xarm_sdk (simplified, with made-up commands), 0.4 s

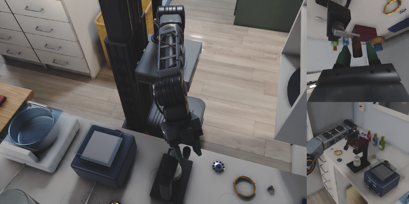R 284 -600 1079, 37 -44 -82, 76 65 0, 44. Camera 335 -916 1749, -24 55 -80, 95 32 -7
arm.set_servo_cartesian([284.2, -599.7, 1078.6, 179.9, 35.1, 130.6])
arm.set_gripper_position(395)

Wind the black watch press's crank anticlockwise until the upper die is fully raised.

arm.set_servo_cartesian([285.4, -600.9, 1073.6, 180.0, 35.1, 130.6])
arm.set_gripper_position(238)
